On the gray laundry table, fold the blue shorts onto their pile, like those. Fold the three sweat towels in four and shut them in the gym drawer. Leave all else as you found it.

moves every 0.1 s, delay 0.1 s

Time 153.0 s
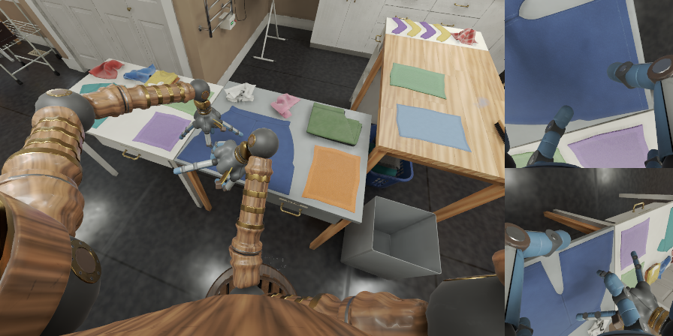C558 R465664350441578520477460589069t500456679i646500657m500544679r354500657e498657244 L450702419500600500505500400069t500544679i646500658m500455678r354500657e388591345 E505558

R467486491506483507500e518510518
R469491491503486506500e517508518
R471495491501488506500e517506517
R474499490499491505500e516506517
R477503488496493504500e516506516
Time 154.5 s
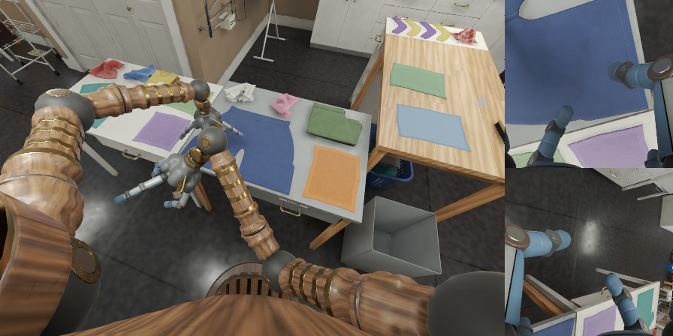C558 R421663325431568475447477582069t500456679i646500657m500544679r354500657e520665267 L450702418500600500505500400069t500544679i646500658m500455678r354500657e388591345 E505558

R483495486492505493500e496493516
R484496486493505493500e497493517
R486498487493505493500e498493517
R489501488493505492500e499493517
R491503488494506491500e499493518
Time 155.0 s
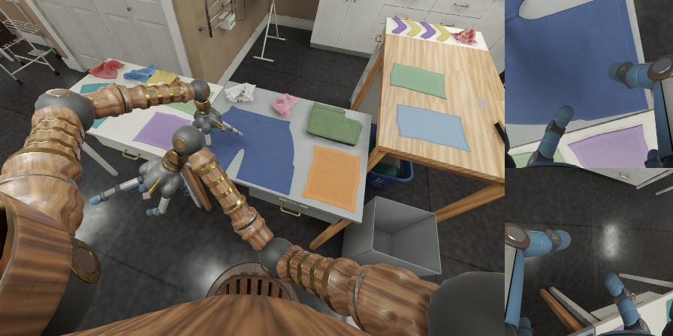C558 R412662318439574471454497589069t500456679i646500657m500544679r354500657e519662276 L450702418500600500505500400069t500544679i646500658m500455678r354500657e388591345 E505558

R492505489494506491500e500494517
R494507490494507491500e501493517
R496508490495507490500e502493517
R498509490497506490500e502493517
R498509491497506491500e502492518
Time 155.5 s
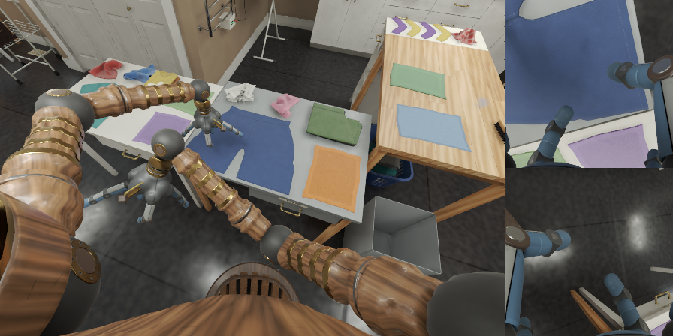C558 R408666313450581470467515593069t500456679i646500657m500544679r354500657e520658284 L450702418500600500505500400069t500544679i646500658m500455678r354500657e388591344 E505558

R498508492498505492500e502491518
R498507493500504492500e501491518
R497506493501503493500e501490519
R496504493501502494500e501489519
R496503493502502495500e500488519
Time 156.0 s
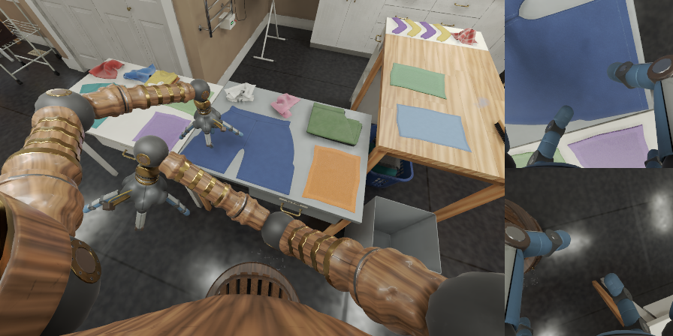C558 R407671309460587472477520595069t500456679i646500657m500544679r354500657e521655291 L450702418500600500505500400069t500544679i646500658m500455678r354500657e388591344 E505558

R497504493503501495500e501488519
R499504494503500496500e501488519
R500505496503500496500e501487518
R501506496503500496500e501487518
R502507497504500496500e502487518
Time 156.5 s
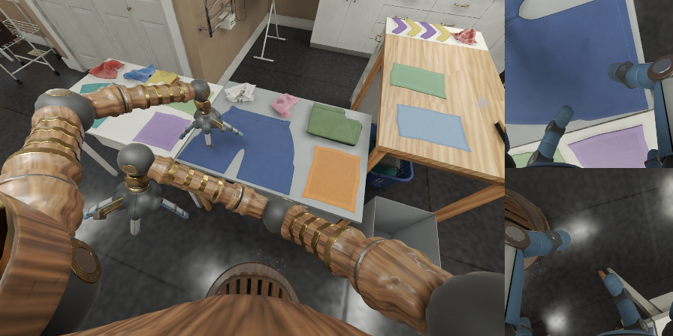C558 R405674307469592478481516597069t500456679i646500657m500544679r354500657e522648303 L450702418500600500505500400069t500544679i646500658m500455678r354500657e388591344 E505558

R505510499504501495500e502488517
R506511500503501495500e502487516
R507511501503501495500e503488516
R509512502503501495500e504488515
R510513503503501495500e504489514
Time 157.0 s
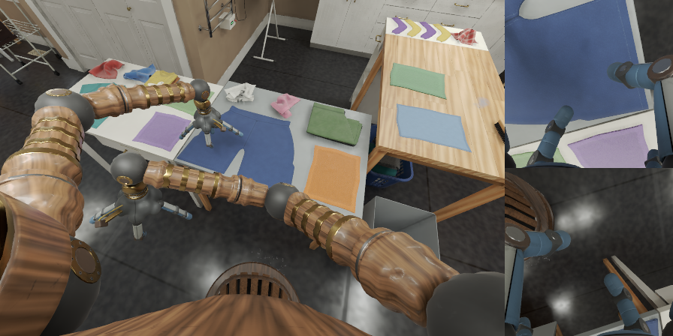C558 R408680307477596485484511598069t500456679i646500657m500544679r354500657e524642311 L450702418500600500505500400069t500544679i646500658m500455678r354500657e388591344 E505558

R511513503503501495500e504489513
R512513504503502495500e505490512
R512512505503502496500e505490512
R513513506503502496500e505490511
R513513505502501496500e504491510
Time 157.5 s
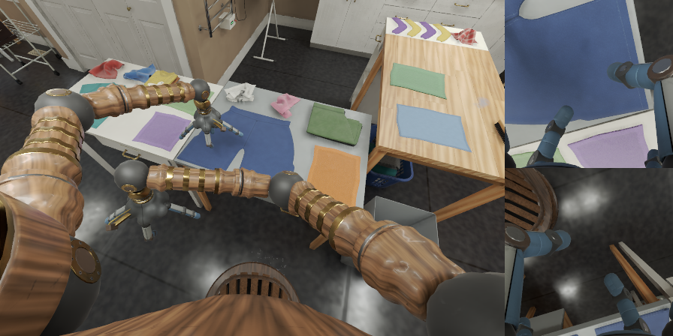C558 R414687310485598491488507599069t500456679i646500657m500544679r354500657e527638316 L450702418500600500505500400069t500544679i646500658m500455678r354500657e388591344 E505558

R513512506502501496500e503491509
R513511506502502496500e503492509
R512510505502502496500e503492508
R512510505502501496500e503493507
R512509505502501497500e503493507
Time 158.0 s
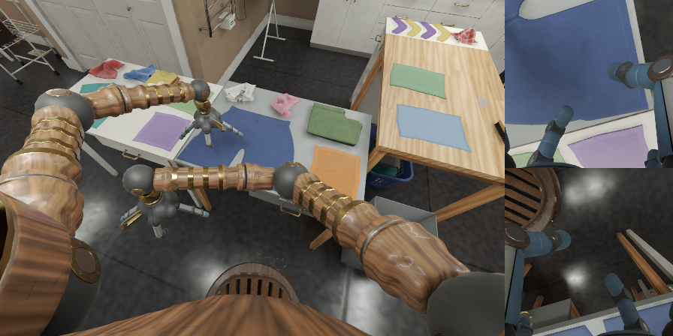C558 R420695314492600495491504600069t500456679i646500657m500544679r354500657e529634321 L450702418500600500505500400069t500544679i646500658m500455678r354500657e388591344 E505558

R511508505502502497500e503494506
R510506504502502497500e502495505
R509506503e502496504
R508505503501501498500e502496504
R507504503e500496503
